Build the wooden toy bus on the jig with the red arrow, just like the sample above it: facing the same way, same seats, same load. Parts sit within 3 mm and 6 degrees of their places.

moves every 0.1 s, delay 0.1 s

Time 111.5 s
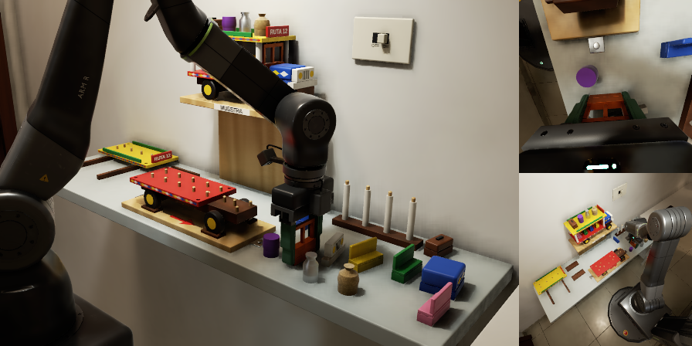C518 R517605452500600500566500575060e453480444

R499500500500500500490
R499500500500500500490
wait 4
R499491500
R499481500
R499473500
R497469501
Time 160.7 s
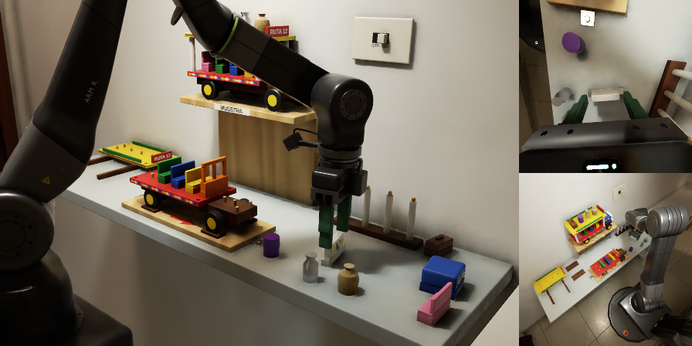C518 R531598454500600500549500587066e458483445

R499510500
R499503500
hold
R499499500500500499460
R499499500500500499460
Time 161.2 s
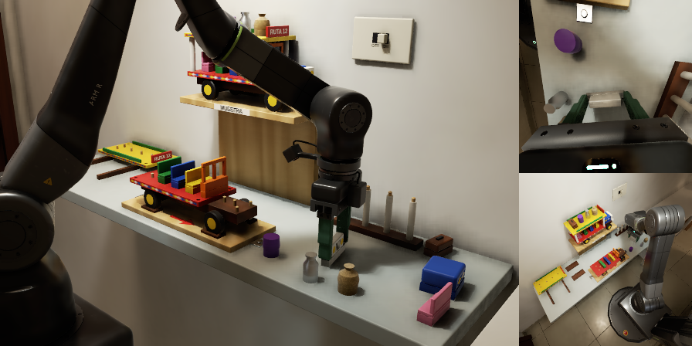C518 R531602454500600500549500587066e461484446

R499499500500500500460
hold
R499499499500500500460
R498499499500500500490
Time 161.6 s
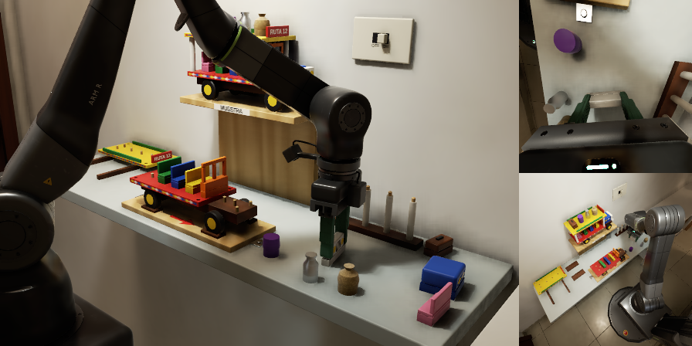C518 R531602454500600500549500587053e461484446

R498499500500500500490
R499499500500500500490
hold
hold
hold
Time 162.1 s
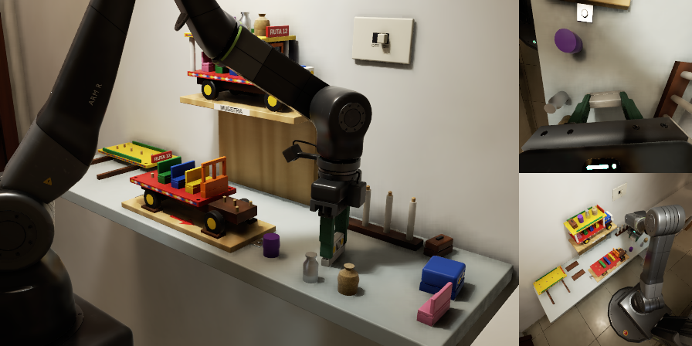C518 R531602454500600500549500587053e461484446

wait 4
R499491500
R499482500
R498476501
R495473502
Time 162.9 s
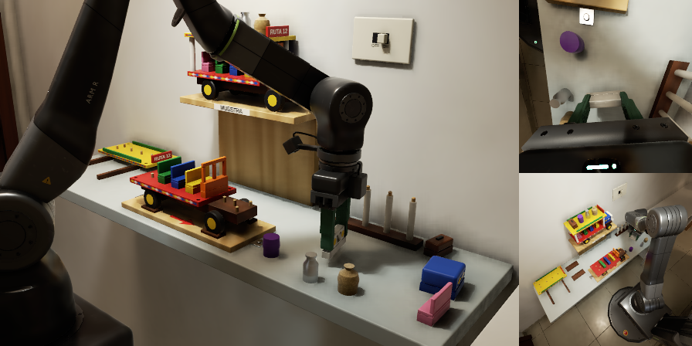C518 R531597454500600500549500587053e459483445

R485472507500502500500
R473473513500504500500
R461476518500506500500
R454478522500507500500
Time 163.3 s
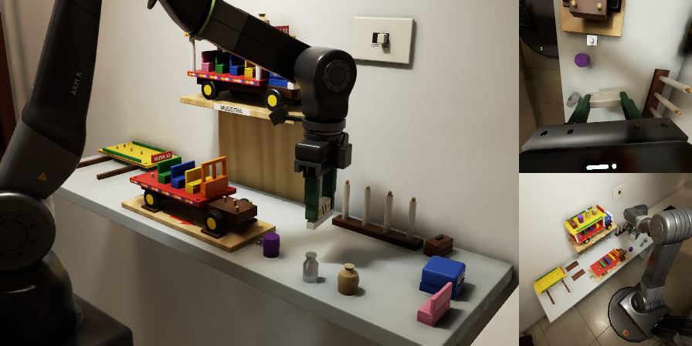C518 R523586458500600500553500585053e448478443

R450481524501507500500
R450485524501507501500
R455491521500507501500
R463496518500506501500
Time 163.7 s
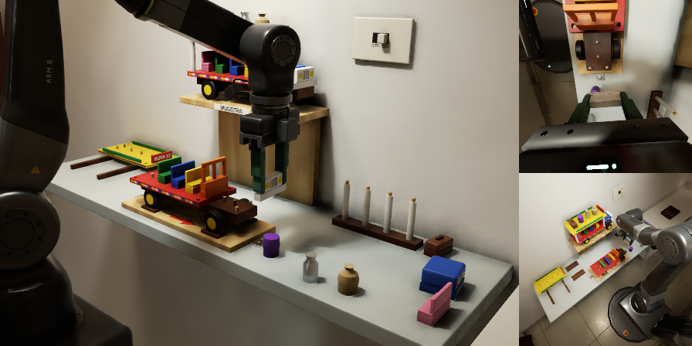C518 R500578469500600500563500578053e426471439

R475502512501504501500
R487506506
R495505503
hold
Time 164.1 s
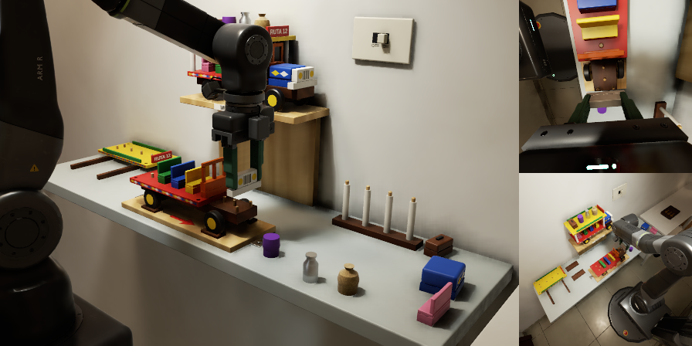C518 R492580472500600501565500576053e423471438

hold
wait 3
R501500499
hold
hold
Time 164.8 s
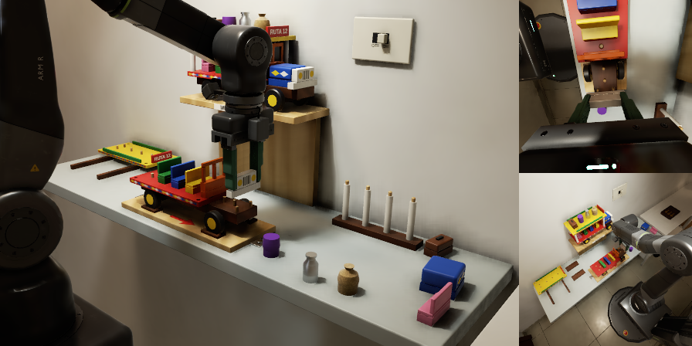C518 R493580472499600501565500576053e423471438

hold
R499504500499501499500
R498509500
R499511501
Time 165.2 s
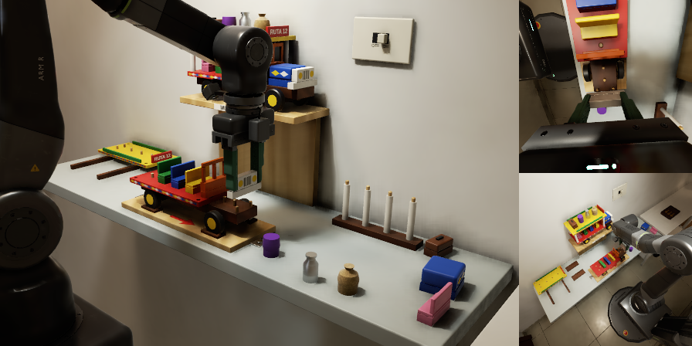C518 R493581472500600500566500575053e424471439

R500510500
R499508500
R499505500
R499503500
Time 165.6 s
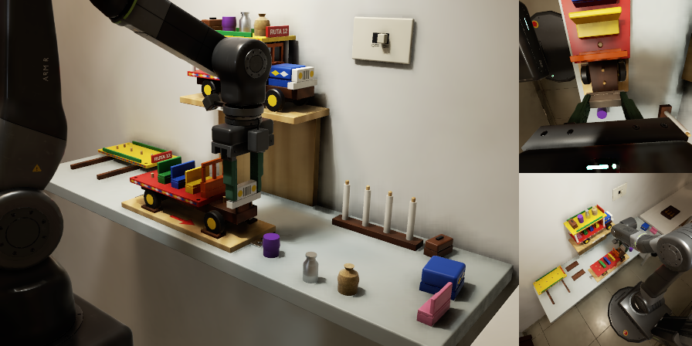C518 R492585472500600500566500575053e426471440

R500502500
R500501500
hold
hold
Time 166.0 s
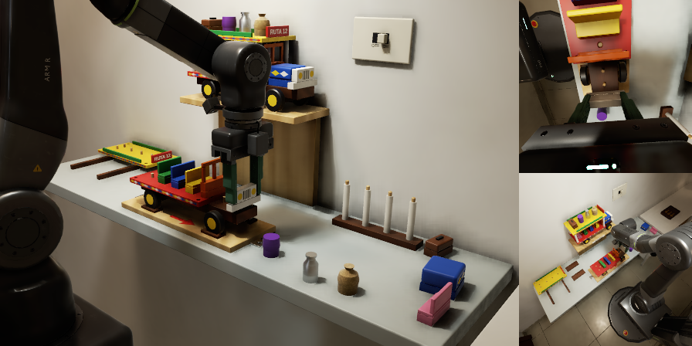C518 R493586472500600500566500575053e426471440

R499503500
R499505500500500500514
R500503500500500500510
hold
R499500499
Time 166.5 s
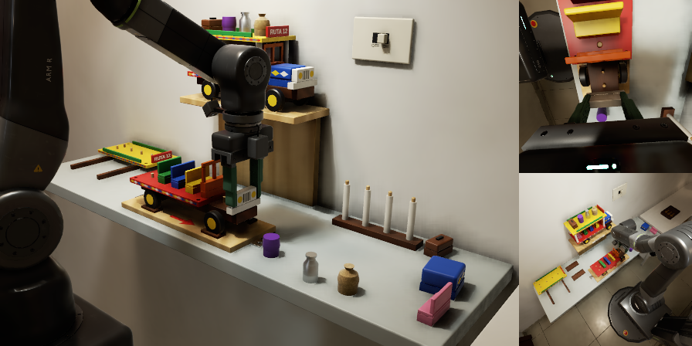C518 R493588472500600500566500575053e427472441

hold
hold
hold
hold
R500489500
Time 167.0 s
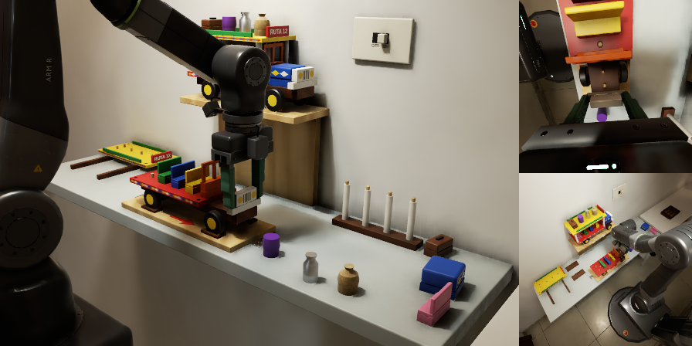C518 R492588472500600500566500575063e427472441

R501479499
R507473495500504500500
R516473490500509500500
R529481484500516500500
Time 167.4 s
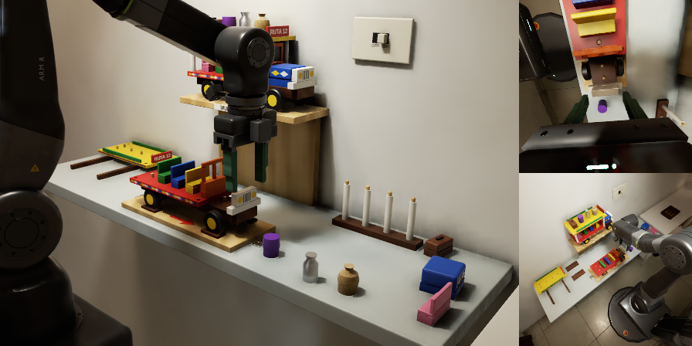C518 R495579471500600500569500572063e424471438

R539491478500521500500
R545500474500524500500
R547505473500525500500
R548507473500526500500
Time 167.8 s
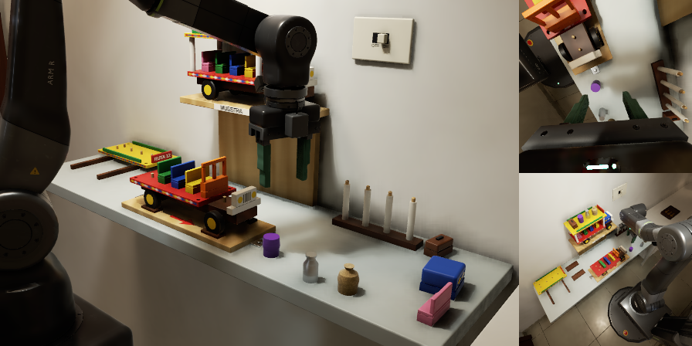C518 R515576460500600500591500542063e436474440

R547508473499526500500
R547510472499526499500
R547511473500525499500
R547512473500525499500
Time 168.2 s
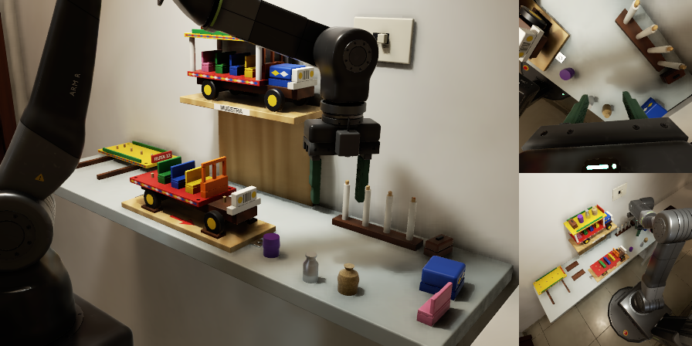C518 R537580448499600500600501504063e454480440

R546512473500525500500
R546513473500525500500
R545513474499525499500
R542514475499524499500
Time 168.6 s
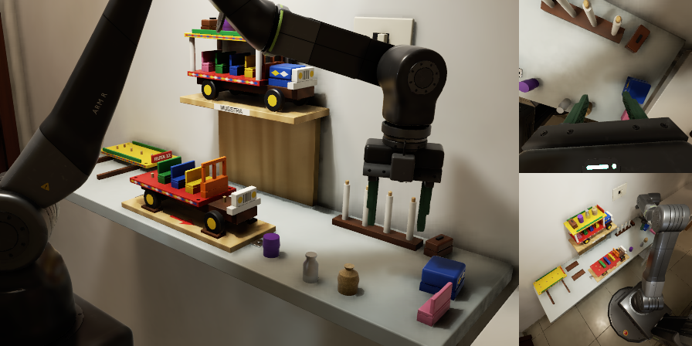C518 R555586437499600501595501470063e469488439

R537514478500521499500
R525514485500514499500
R513512492500507499500
R504506498500503500500
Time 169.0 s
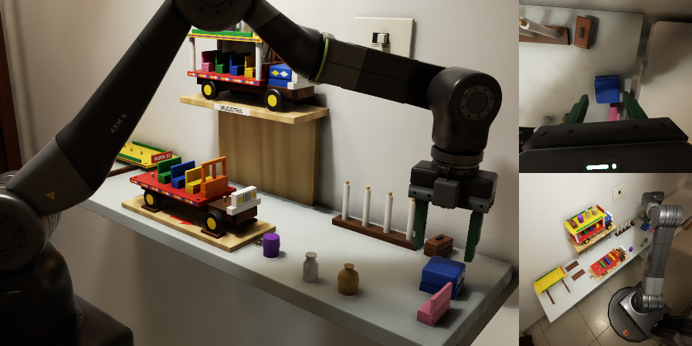C518 R569592429499600500584501446063e483499436

R500501500
hold
hold
R499499500
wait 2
R498498500
hold
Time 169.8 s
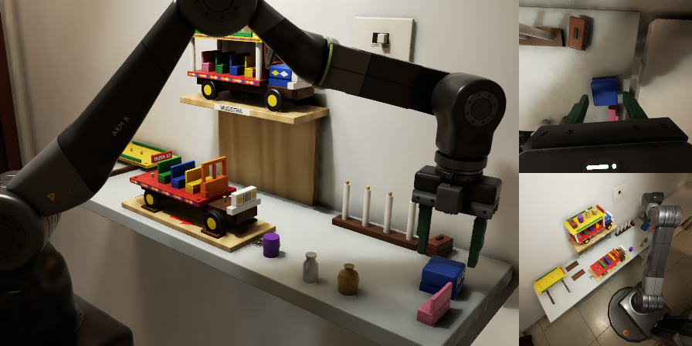C518 R570593429499600500583501444063e484500435

hold
hold
R499506500500500499500
R499514501
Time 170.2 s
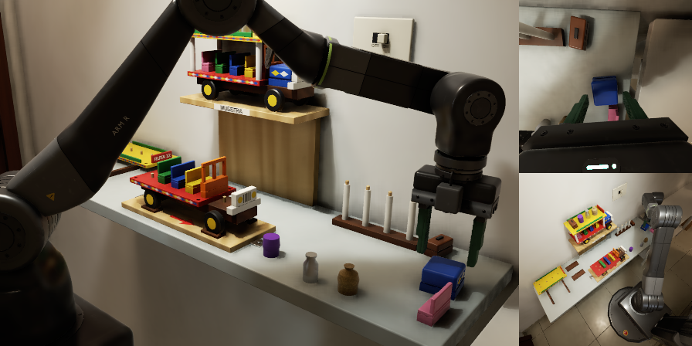C518 R570593429499600500583501444063e484500436

R498518501
R498519501
R499517500
R499514500
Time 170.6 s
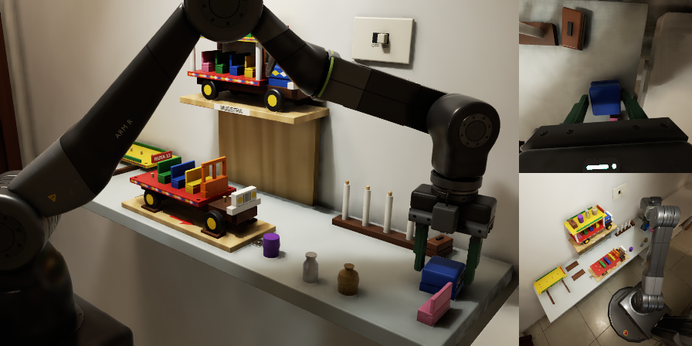C518 R570603429500600500583500444063e487503436

R498508500
R499502500
hold
R499499500499500499460
R498499500499500499460
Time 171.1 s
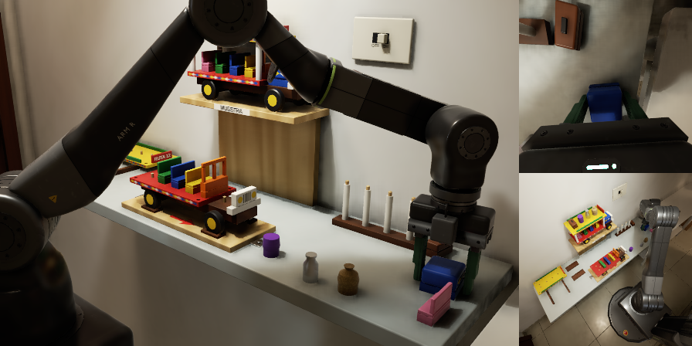C518 R570605429500600500583500444063e488503436

R498499500500500500460
R499499499500500500460
R500499500500500500490
R499499500500500500490
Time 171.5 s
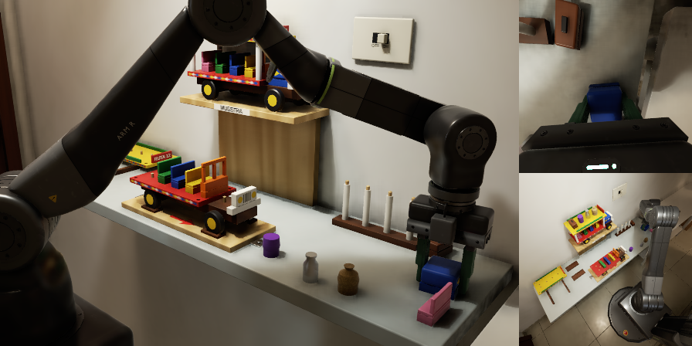C518 R570605429500600500583500444052e487503436

R499499500500500500490
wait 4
R499489500
R498479500
R497473500
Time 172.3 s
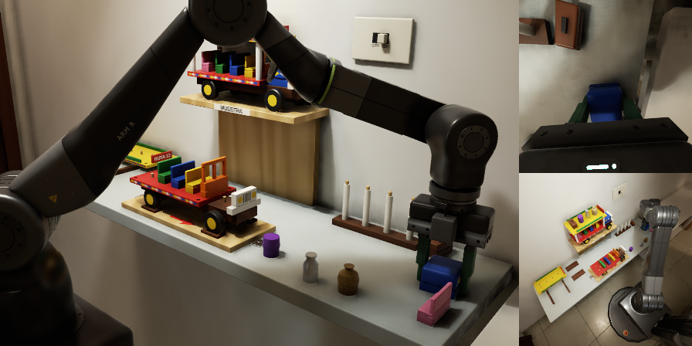C518 R570604429500600500583500444052e487503436

R493472502500498500500
R481473507500492500500
R466476512500486500500
R456478515500482500500
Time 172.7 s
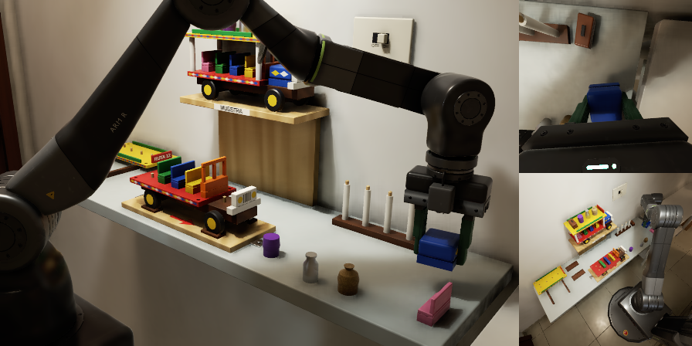C518 R564591432500600500588499452052e477493437

R450479517500480500500
R449480518500480500500
R448480519500480501500
R449480519500479501500
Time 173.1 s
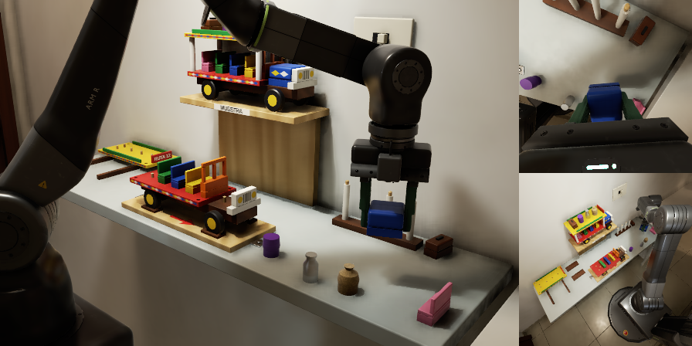C518 R545583438501600500597499476052e462483438

R449480519500479501500
R449480519500479501500
R449480520500479501500
R449480521501479501500
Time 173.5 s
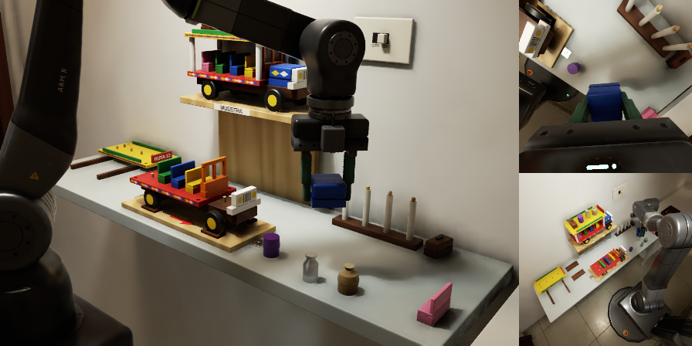C518 R520574447500600499599500512052e435473436

R450480521501479501500
R450479522500479500500
R451480523500478500500
R452480524500478501500
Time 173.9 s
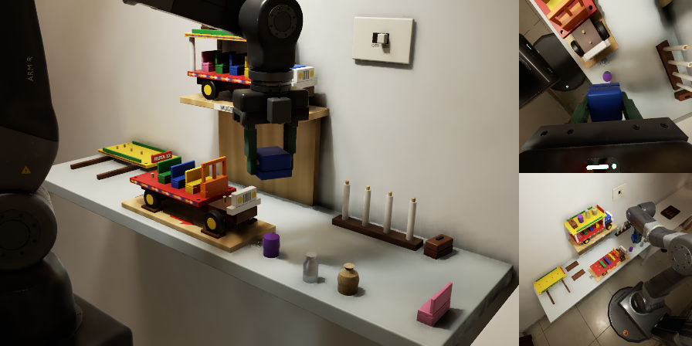C518 R501566455501600500592500539052e419470432

R455480525501479501500
R464482525501481501500
R475487525500484501500
R493494524500489501500
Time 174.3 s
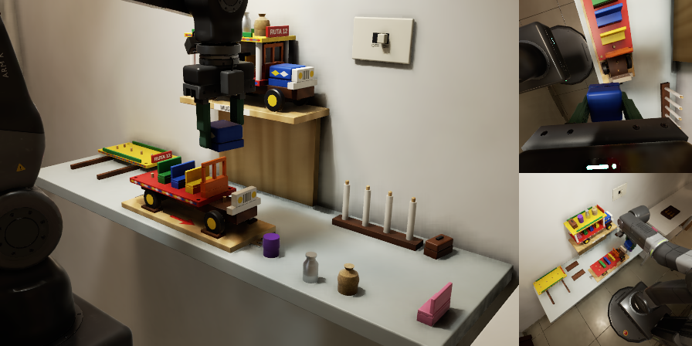C518 R482558465501600500575499566052e405469423

R507503522500494501500
R515518520501497501500
R514532517501498500500
R510537511
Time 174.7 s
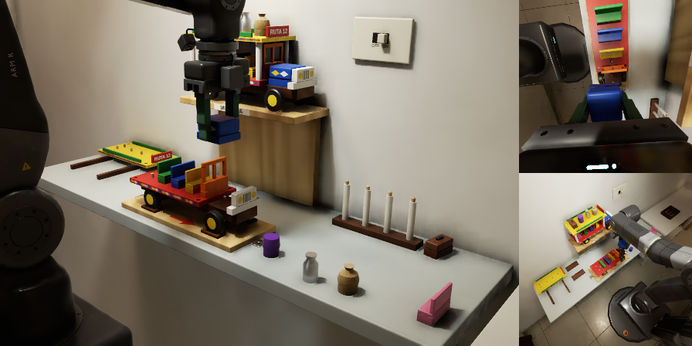C518 R482560475499600500567501575052e410469428

R505535506500499499500
R502529502
R500522500
R499511500
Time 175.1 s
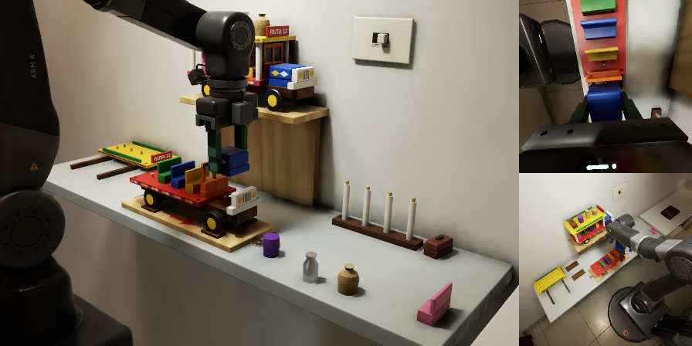C518 R485576478500600500565500576052e418470436

hold
hold
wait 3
R500500499
hold
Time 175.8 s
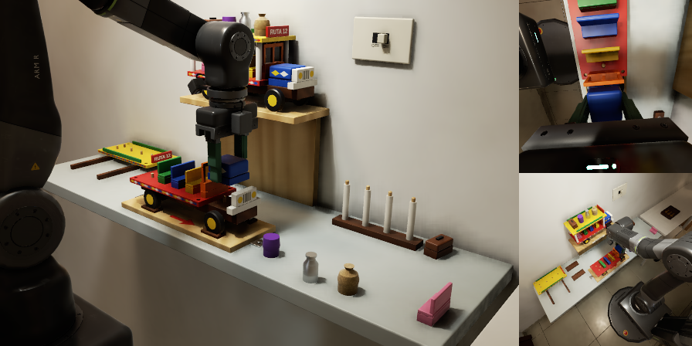C518 R485579478500600500565500576052e419470437

R500500500
R500500500
hold
hold
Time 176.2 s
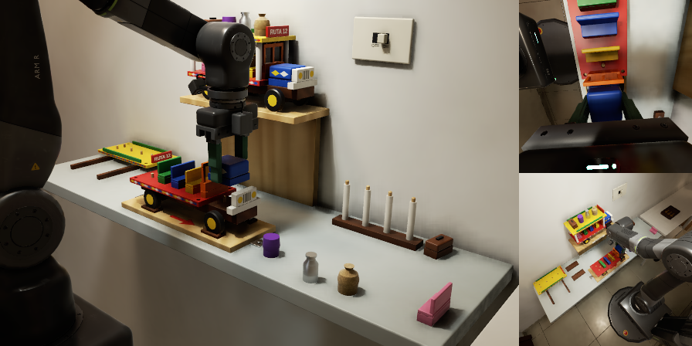C518 R486579478500600500565500576052e420470437

R499501500
R499503500
R499509500
R499515500
R500516500
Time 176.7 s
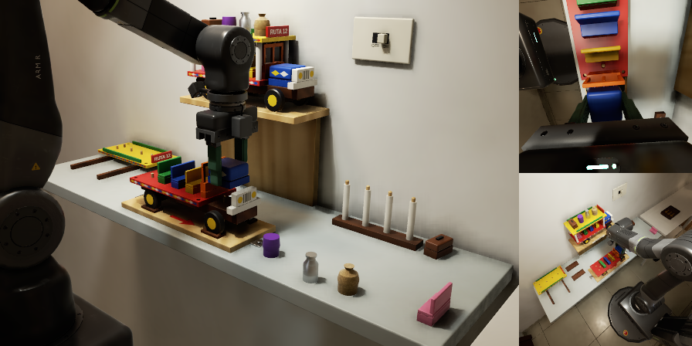C518 R485581478500600500565500576052e420470438

R501514499
R501510499
R500506500
R499503500
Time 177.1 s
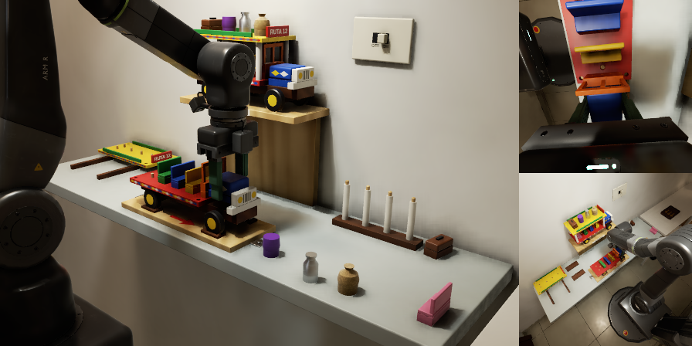C518 R486587478500600500565500576052e424471441

R500502499
R500501499
hold
hold
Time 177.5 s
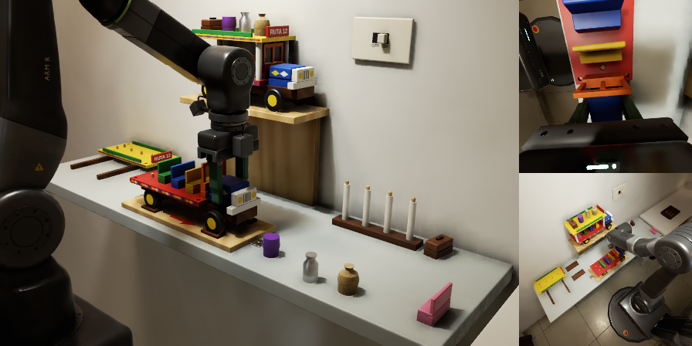C518 R486589478500600500565500576052e424471441

R499503500
R499507500499500500514
R500505500499500500509
hold
hold
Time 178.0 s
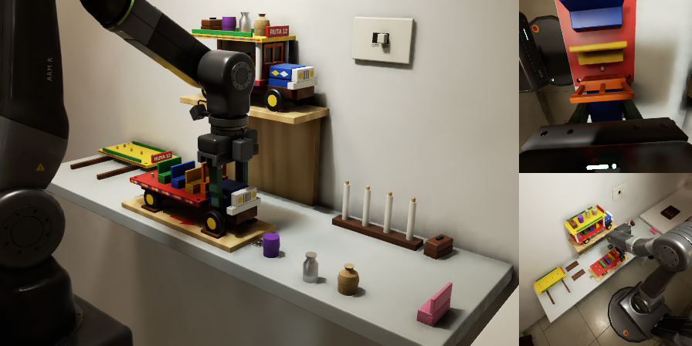C518 R486591478500600499565500576055e425472443

hold
hold
hold
hold
R499490500
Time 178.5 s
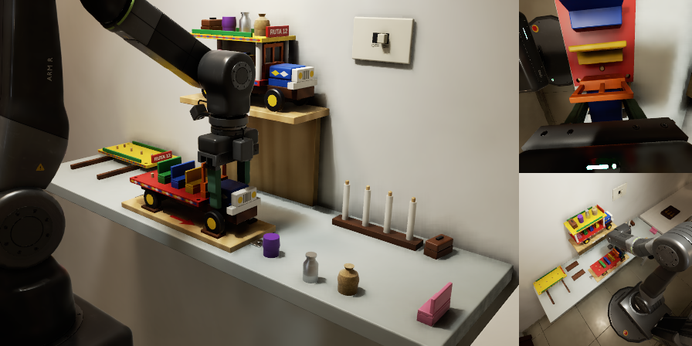C518 R486591478500600499565500576061e425472443

R500480499
R501472497
R505468494500500500511
R517473485
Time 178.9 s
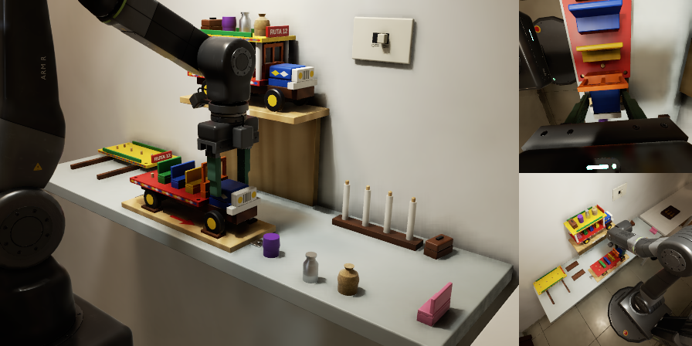C518 R486581477500600500565500576061e420470437

R529482474
R537492466
R541499463
R543504461
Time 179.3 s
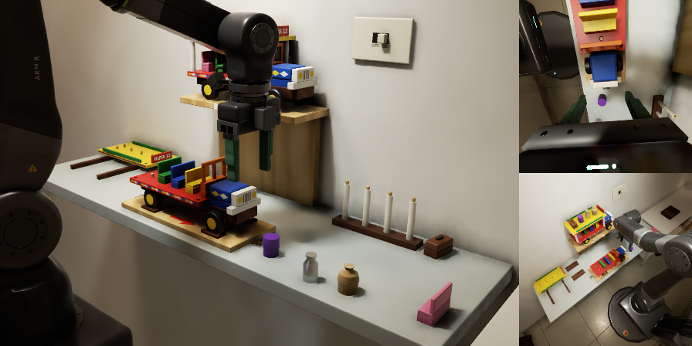C518 R497575468500600500565500576072e423471436

R543506460
R543508459
R544509459500500499500
R544510460
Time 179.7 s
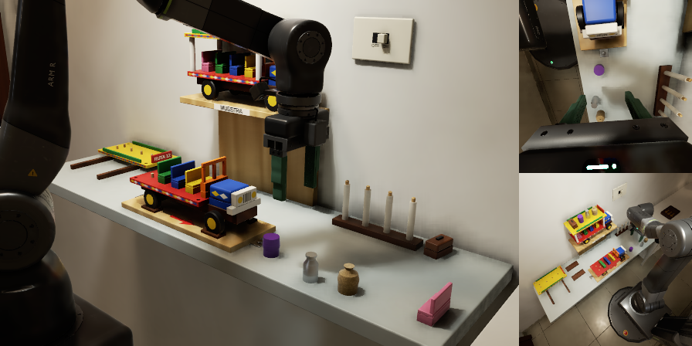C518 R519577448499600500565500576072e441475437

R544511460
R543511461
R543512461
R543513461500501500500
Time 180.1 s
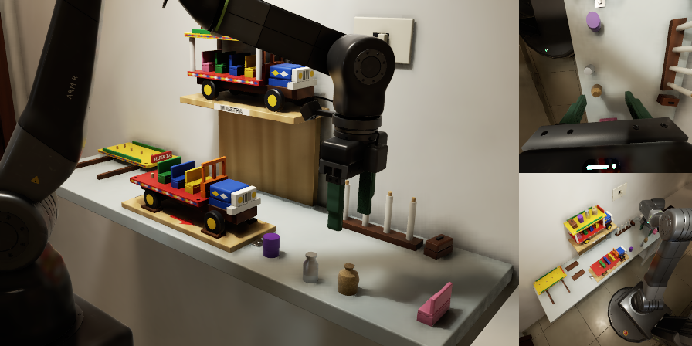C518 R536581433500600500565500576072e455480435

R542513461
R538513464
R533513469
R522513479
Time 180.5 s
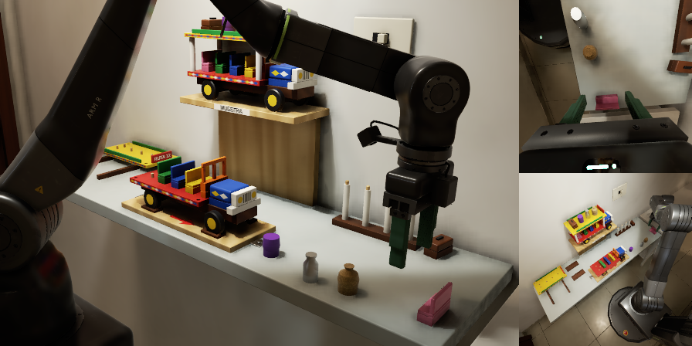C518 R555587416499600501566500575072e472490429

R511512489
R503506496
R500501500
hold
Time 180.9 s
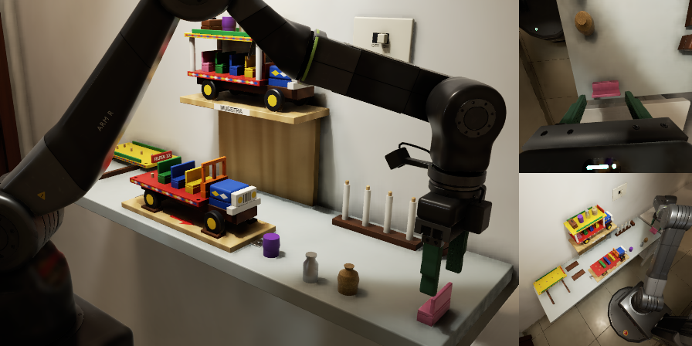C518 R562592410499600501566500575072e479495426

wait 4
R498499500
hold
hold
hold
R499506501
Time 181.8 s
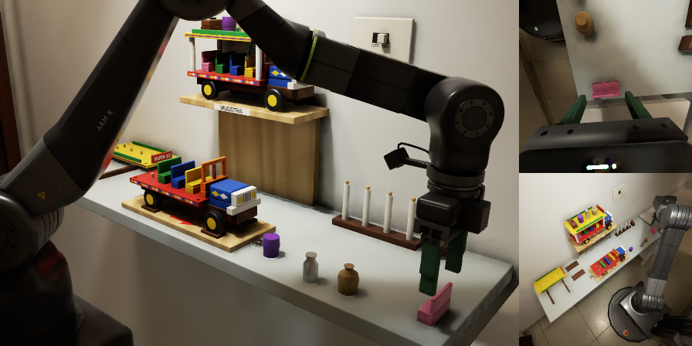C518 R562592410499600500566500575072e479495427

R498514502500499499500
R498520502
R499521500
R499519500
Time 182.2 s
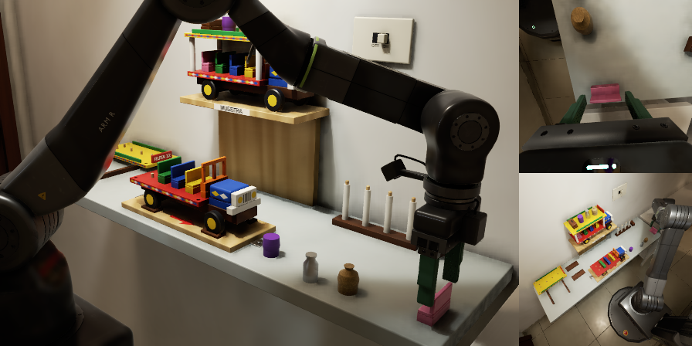C518 R561599411500600500565500576072e482497427

R499515500
R498508500
R499503500
hold
